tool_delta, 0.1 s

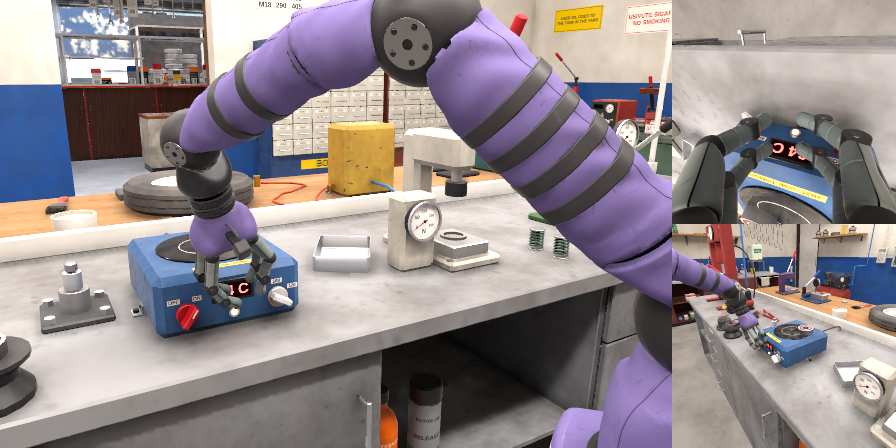R -141 306 773, 15 92 36, -83 32 -46, 24, tips 18 -20 147, 18 20 146, -18 20 146, -18 -21 147. Camera 391, 0 26 97, 100 0 0

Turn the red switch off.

R498513493482500504501t500500500i500500500m500500500r500500500
